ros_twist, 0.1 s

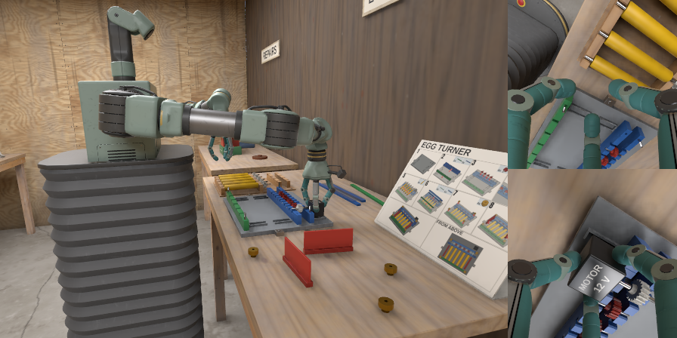R 595 -93 53, 3 0 -100, -100 -1 -3, 40, tips 0 -21 146, 27 16 149, -28 14 149. L 340 301 163, 0 0 -100, 47 88 0, 39, tips 0 27 146, 24 -14 147, -24 -14 146. Base. Camera 171 -1009 387, 22 95 -21, 97 -23 -2

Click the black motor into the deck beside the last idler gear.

right_twist: {linear: {x: 0.002, y: 0.000, z: 0.016}, angular: {x: 0.00, y: 0.00, z: 0.00}}
right_gripper: {position: 0.026}
right_thumb: {thumb_x: 0.000, thumb_y: -0.027, thumb_z: 0.017}
right_index: {index_x: 0.065, index_y: 0.011, index_z: 0.006}
right_middle: {middle_x: -0.051, middle_y: 0.030, middle_z: -0.001}
left_twist: {linear: {x: 0.000, y: 0.000, z: 0.000}, angular: {x: 0.00, y: 0.00, z: 0.00}}
left_gripper: {position: 0.039}
left_thumb: {thumb_x: 0.000, thumb_y: 0.000, thumb_z: 0.000}
left_index: {index_x: 0.000, index_y: 0.000, index_z: 0.000}
left_middle: {middle_x: 0.000, middle_y: 0.000, middle_z: 0.000}
cmd_vel: {linear: {x: 0.000, y: 0.000}, angular: {z: 0.00}}
